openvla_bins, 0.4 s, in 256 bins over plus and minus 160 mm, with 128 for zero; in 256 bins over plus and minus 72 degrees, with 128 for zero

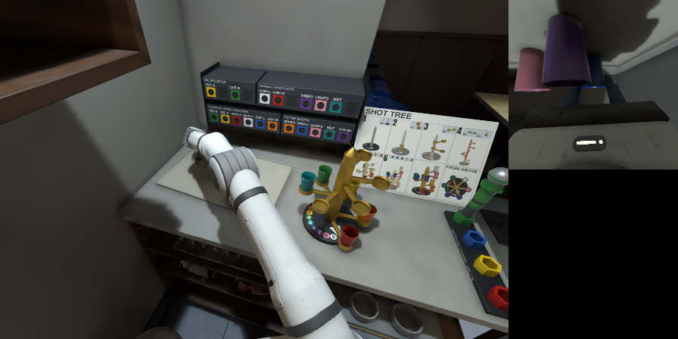R -207 -128 1047, 4 -7 100, -100 -3 3, 46. Base. Head -6 39. Camera 621, 0 -77 -63

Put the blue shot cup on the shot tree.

128 129 128 128 128 128 88 128 128 128 128 128
